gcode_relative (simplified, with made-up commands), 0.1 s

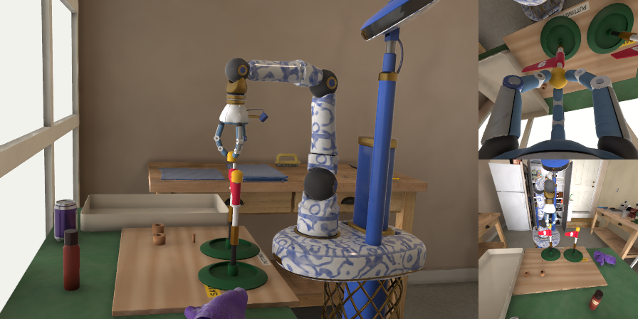R 385 0 326, 1 -1 -100, 85 52 0, 27, tips 0 -22 146, 18 10 146, -19 10 146. Base. Camera 905 1341 521, -37 -92 -15, -93 37 4

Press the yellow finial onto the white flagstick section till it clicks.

G91 G1 X0.0 Y0.0 Z0.0 A0.0 B0.0 C0.0 S11.1
